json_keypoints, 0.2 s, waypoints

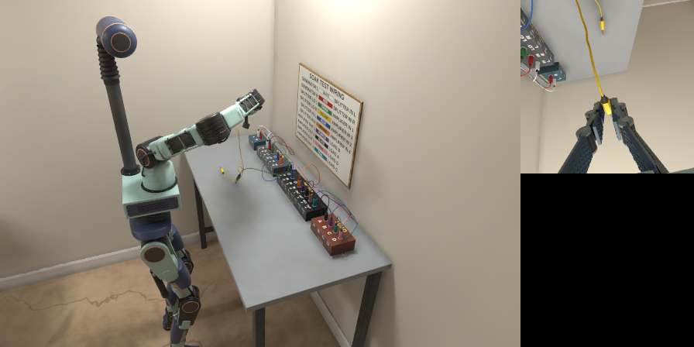R 420 251 366, -13 79 -60, -98 -17 -1, 14. Base. Camera 41 -1360 1098, 25 80 -54, 95 -30 0
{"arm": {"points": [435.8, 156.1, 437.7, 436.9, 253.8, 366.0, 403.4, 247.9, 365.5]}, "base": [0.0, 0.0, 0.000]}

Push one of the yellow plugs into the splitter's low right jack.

{"arm": {"points": [442.5, 136.7, 484.3, 435.7, 234.1, 413.8, 415.8, 230.5, 413.7]}, "base": [0.1, 0.3, 0.000]}
